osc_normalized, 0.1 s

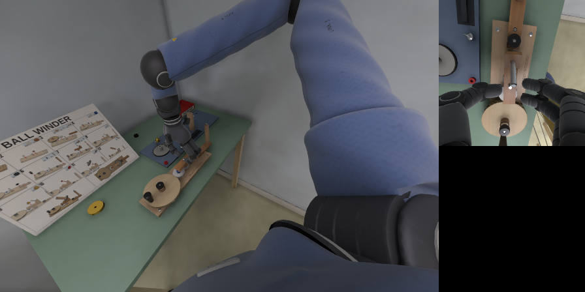R 571 -92 95, -6 -2 -100, -81 -58 6, 33, tips 0 -29 159, 15 27 160, -15 27 160. Base. Camera 129 -41 577, 63 -32 -70, -45 -89 0

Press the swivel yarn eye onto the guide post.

[0.014, -0.001, 0.104, 0.001, -0.002, -0.055, 0.56, 0.000, 0.000, 0.000, 0.000, 0.000, 0.000, 0.000, 0.000, 0.000, 0.000, 0.000, 0.000]
